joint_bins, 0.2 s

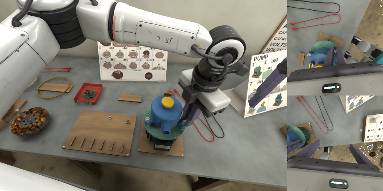R joints 102 57 -83 103 -80 105 -126, 441 -287 278, 0 0 -100, -11 -99 0, 128. L joints 103 2 -101 88 -76 81 30, 407 -61 182, 0 0 -100, -80 -60 0, 12. Torso joints 372. Base. Head 15 48. Camera 146 21 560, 65 17 -74, 26 -97 0

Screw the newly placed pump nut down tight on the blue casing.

128 128 128 128 128 128 128 255 124 129 133 130 123 132 60 0 128 128 128 128 128 128
